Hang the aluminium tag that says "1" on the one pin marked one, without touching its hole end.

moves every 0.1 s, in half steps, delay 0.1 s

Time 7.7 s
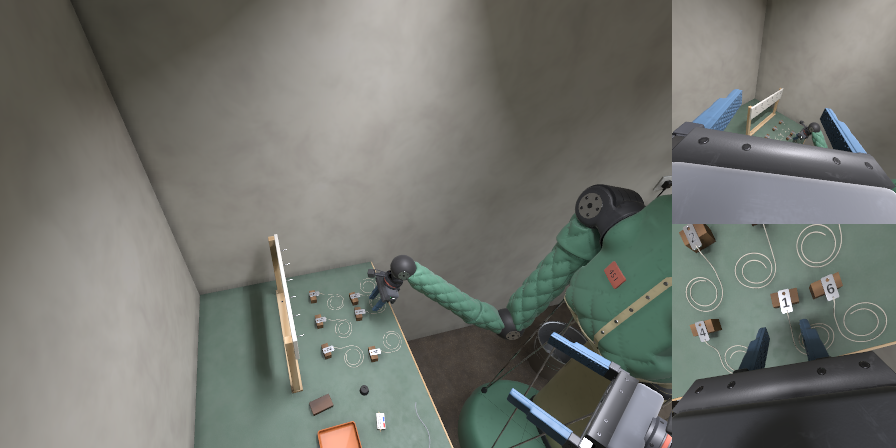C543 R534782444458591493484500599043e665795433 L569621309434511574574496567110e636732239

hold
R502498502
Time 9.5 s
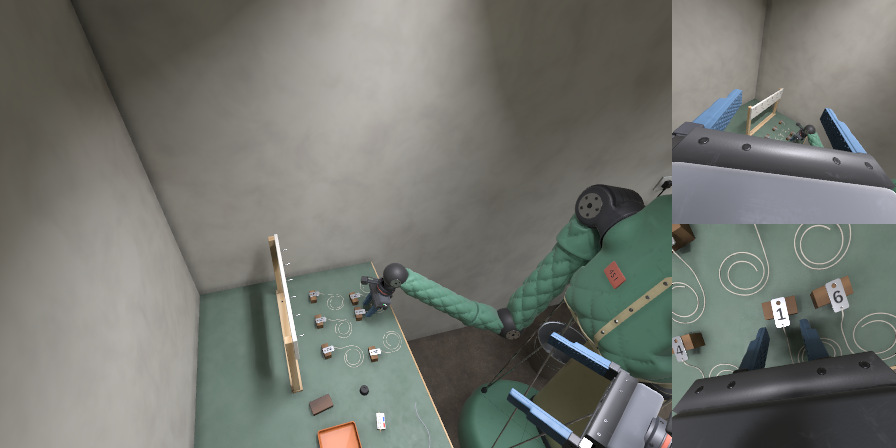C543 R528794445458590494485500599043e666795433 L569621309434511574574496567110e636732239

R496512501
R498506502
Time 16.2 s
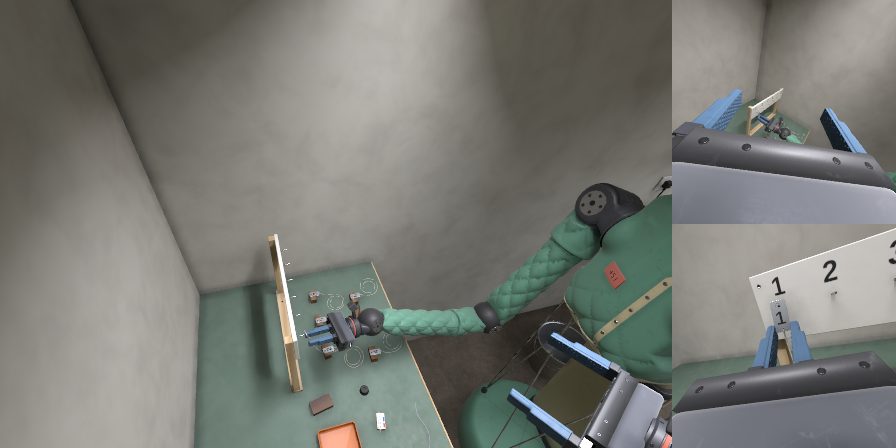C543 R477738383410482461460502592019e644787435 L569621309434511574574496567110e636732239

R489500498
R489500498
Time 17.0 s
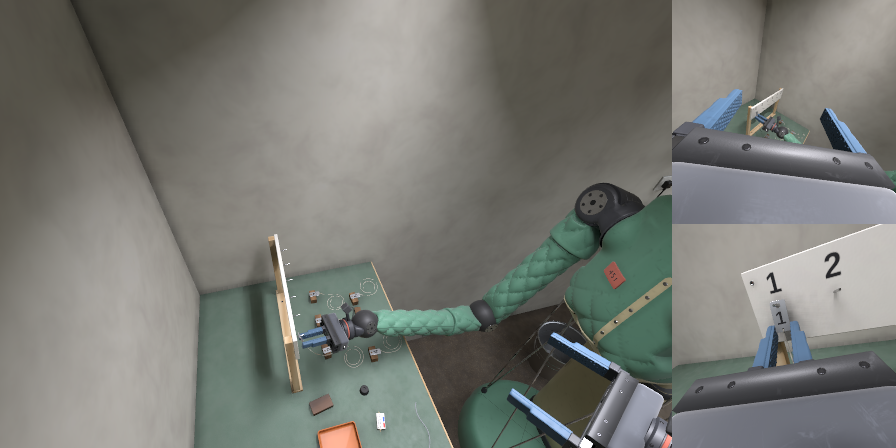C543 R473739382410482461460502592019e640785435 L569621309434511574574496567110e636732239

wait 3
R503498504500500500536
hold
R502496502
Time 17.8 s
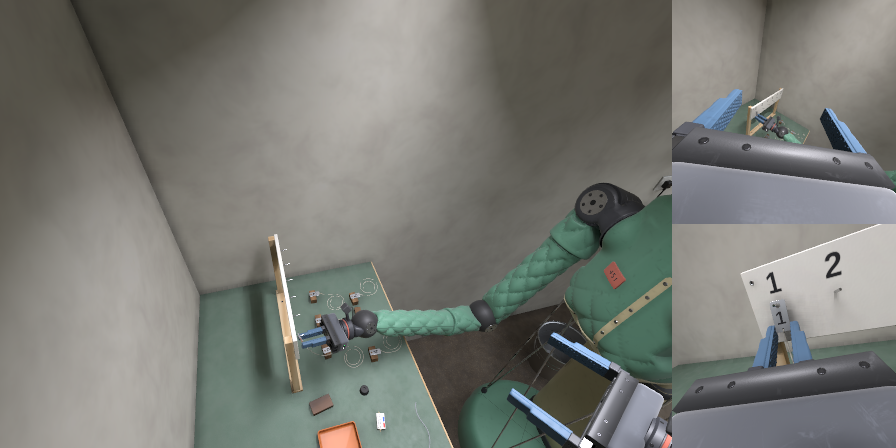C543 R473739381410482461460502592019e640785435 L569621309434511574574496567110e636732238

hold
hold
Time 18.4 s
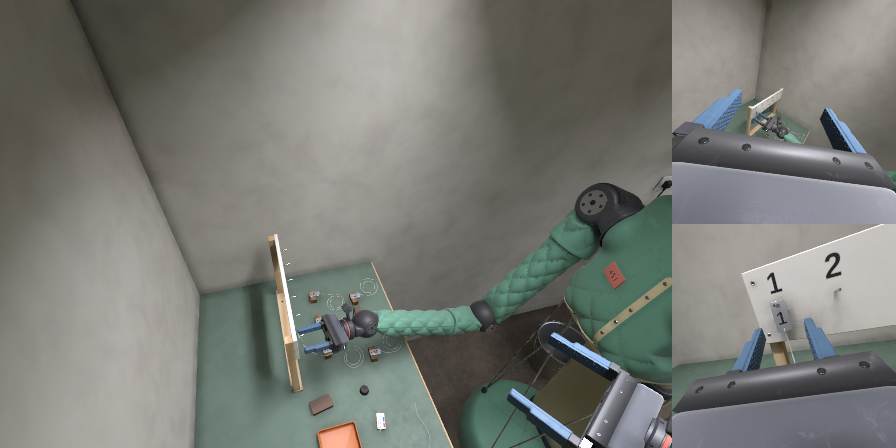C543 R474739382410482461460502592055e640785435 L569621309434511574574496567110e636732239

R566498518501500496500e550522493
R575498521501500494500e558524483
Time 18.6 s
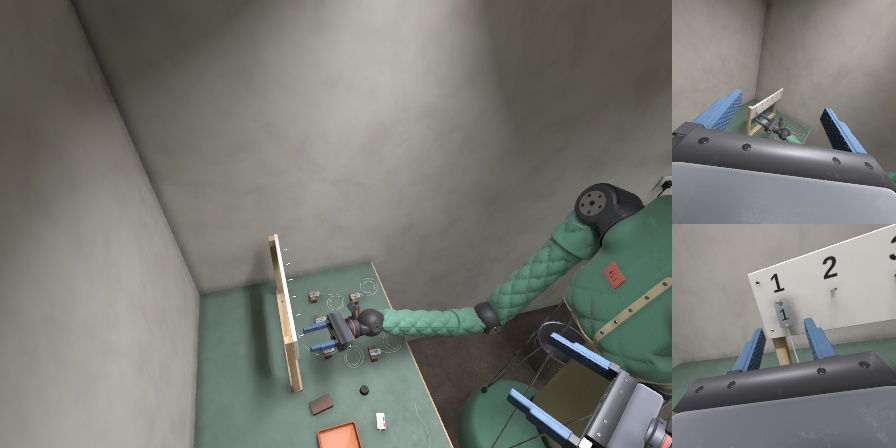C543 R479739383410482461460502592055e644787434 L569621309434511574574496567110e636732239

R573498519501500492500e555520478
R558500516501500494500
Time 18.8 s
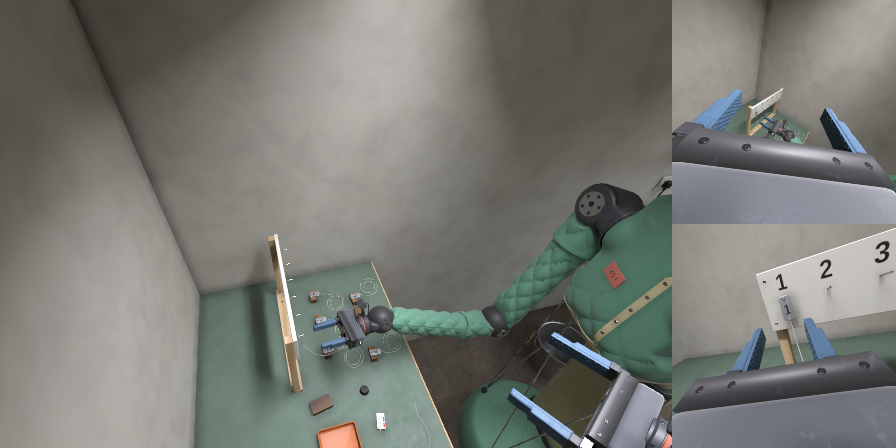C543 R487739385409485461460503592055e652790432 L569621309434511574574496567110e637732238

R541500513501500496500e524508500
R524498508e508504509
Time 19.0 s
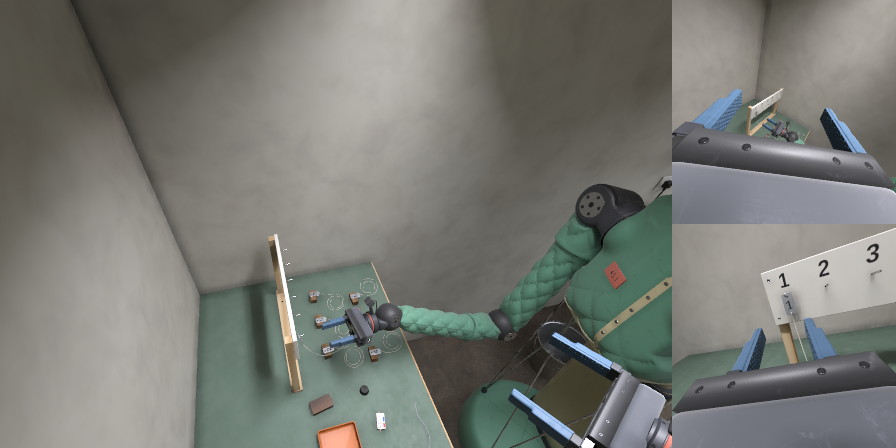C543 R493739387409488461460503592055e658792430 L569621309434511574574496567110e636732239

hold
hold
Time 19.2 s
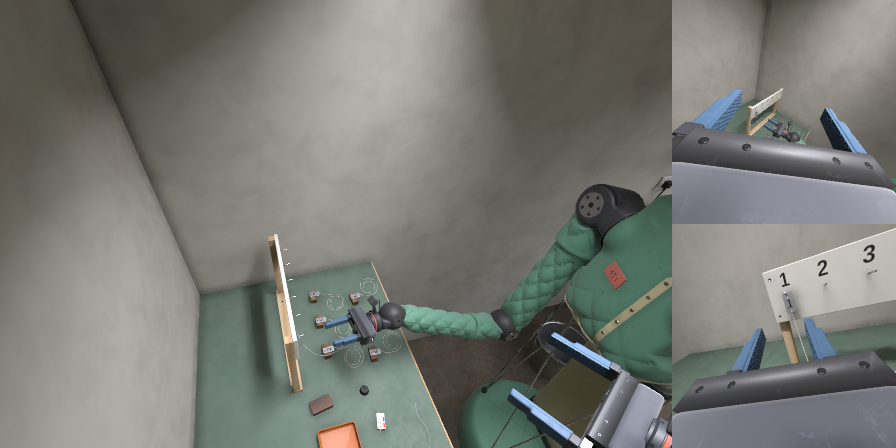C543 R494739387409488461460503592055e660793431 L569621309434511574574496567110e636732239

R502496502
hold
hold
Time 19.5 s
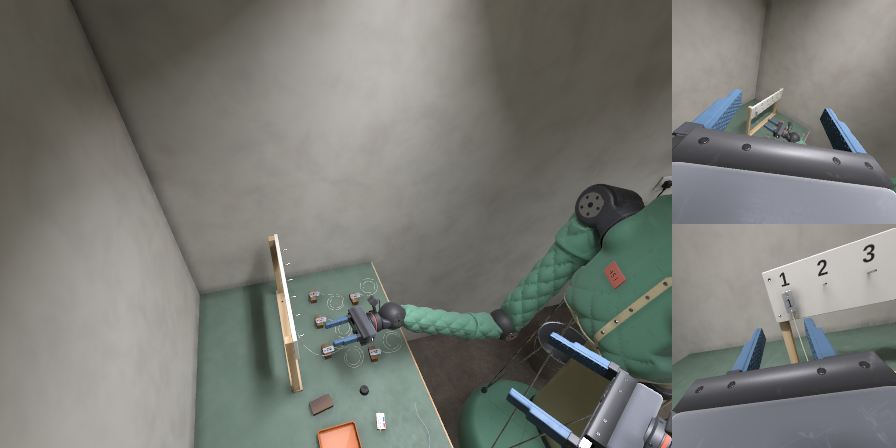C543 R494739387409488461460503592055e660793431 L569621309434511574574496567110e636732239

hold
hold
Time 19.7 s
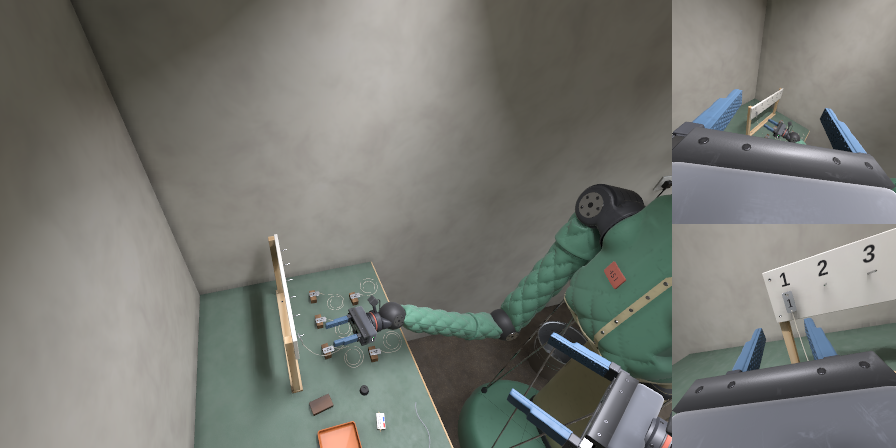C543 R494739387409488461460503592055e660793431 L569621309434511574574496567110e636732239

R502496502
hold
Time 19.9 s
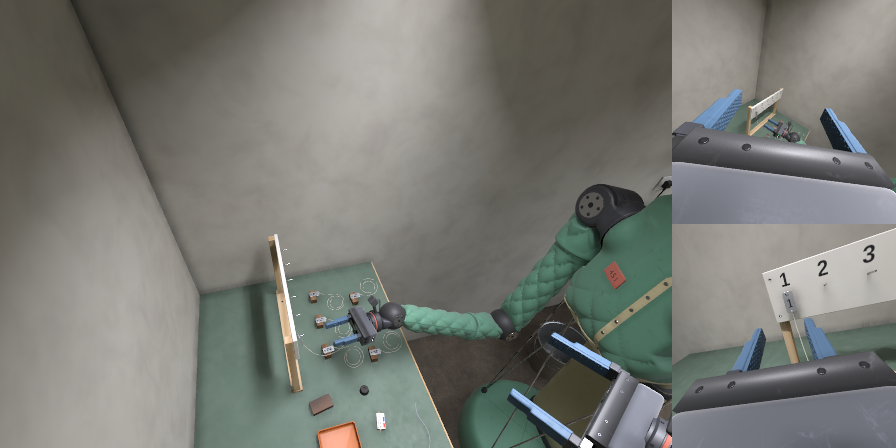C543 R494739387409488461460503592055e660793431 L569621309434511574574496567110e636732239

hold
hold
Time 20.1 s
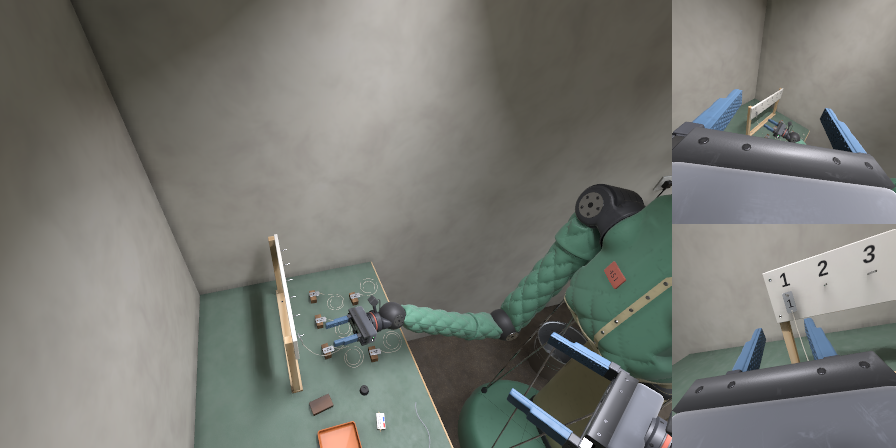C543 R494739387409488461460503592055e660793431 L569621309434511574574496567110e636732239

hold
hold
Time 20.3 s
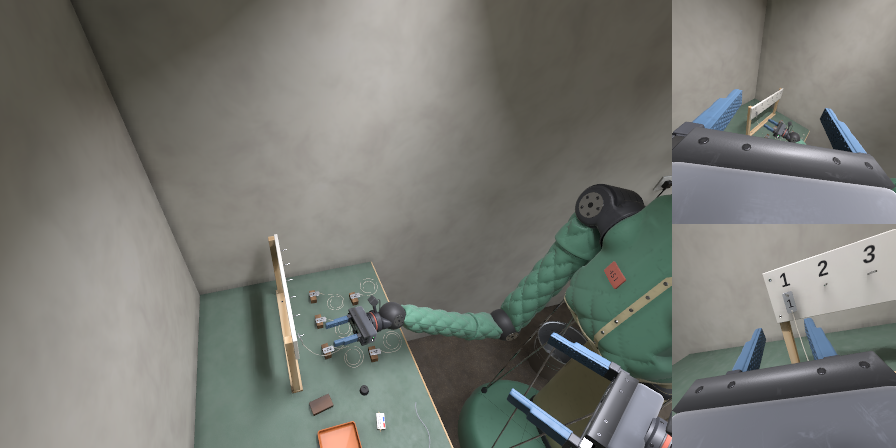C543 R494739387409488461460503592055e660793431 L569621309434511574574496567110e636732239

done
